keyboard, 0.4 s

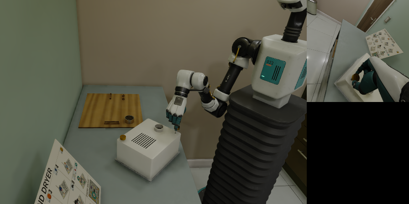R 155 602 883, -1 100 0, -34 -1 -94, 10, tips 15 29 124, 16 63 125, 7 45 63, -11 43 56, -22 41 51. Base. Camera 761, 4 48 88, 100 -8 0

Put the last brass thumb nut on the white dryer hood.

> a1 f9 x10
